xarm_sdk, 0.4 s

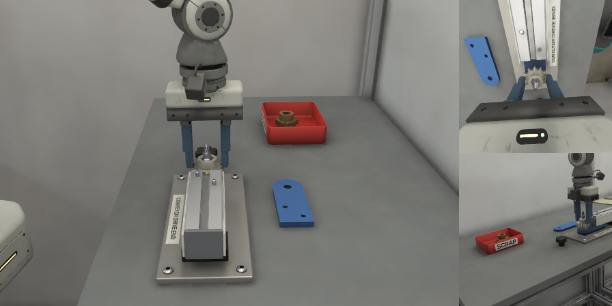R 460 251 70, 1 0 -100, -98 -22 -1, 44. Camera 627 -390 397, -18 88 -43, 98 20 -1
arm.set_servo_cartesian([460.5, 251.2, 69.5, -179.6, 0.2, -77.5])
arm.set_gripper_position(339)

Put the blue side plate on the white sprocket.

arm.set_servo_cartesian([465.0, 251.2, 104.1, -179.6, 0.2, -77.5])
